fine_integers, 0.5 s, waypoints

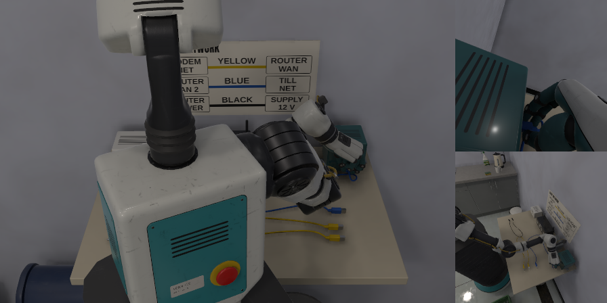R 397 -635 40, 10 -14 -99, -63 -77 4, 7, tips 11 38 124, 24 58 125, 5 61 126, -10 43 56, -22 42 51. Base. Camera -589 165 994, 74 -32 -59, -41 -91 -2
39697,-63512,4036,28626,-10133,2158,686,1070,3757,12422,2408,5824,12549,531,6061,12612,-985,4268,5567,-2204,4168,5073,0,0,0

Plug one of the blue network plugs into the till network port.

40385,-63763,4131,28625,-10139,2132,0,1747,6006,11572,2200,4673,12148,518,4711,12054,-1009,4261,5576,-2138,4087,5141,1,-2,0
